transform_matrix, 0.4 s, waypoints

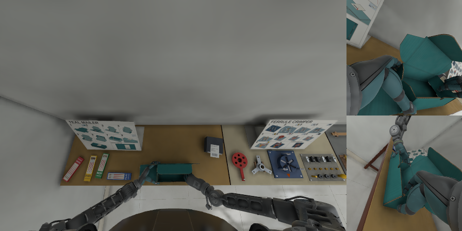R 121 -108 804, 36 12 -92, 30 92 24, 21, tips 15 19 124, 17 65 124, 6 45 63, -10 43 56. L 138 100 801, 2 -93 -37, -100 -2 0, 96, tips 14 16 120, 22 -111 120, 3 -110 123, -13 -109 120. Base. Head 0 69. Camera 216 0 1696, 36 0 -93, 0 -100 0
right matrix: -0.882 0.300 0.364 0.121 0.364 0.924 0.120 -0.108 -0.301 0.238 -0.923 0.804; gripper: 0.021; thumb: 0.015 0.019 0.124; index: 0.017 0.065 0.124; middle: 0.006 0.045 0.063; ring: -0.010 0.043 0.056
left matrix: 0.011 -1.000 0.020 0.138 -0.368 -0.023 -0.929 0.100 0.930 0.003 -0.369 0.801; gripper: 0.096; thumb: 0.014 0.016 0.120; index: 0.022 -0.111 0.120; middle: 0.003 -0.110 0.123; ring: -0.013 -0.109 0.120
base: 0.000 0.000 0.000
head: -0.001 1.199

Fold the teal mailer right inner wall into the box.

right matrix: -0.881 0.301 0.364 0.121 0.365 0.923 0.120 -0.107 -0.300 0.238 -0.924 0.804; gripper: 0.005; thumb: 0.016 0.035 0.121; index: 0.017 0.057 0.122; middle: 0.006 0.044 0.070; ring: -0.010 0.041 0.062
left matrix: 0.009 -1.000 0.017 0.137 -0.369 -0.020 -0.929 0.099 0.929 0.002 -0.369 0.801; thumb: 0.014 0.012 0.121; index: 0.022 -0.112 0.120; middle: 0.003 -0.107 0.124; ring: -0.012 -0.104 0.122
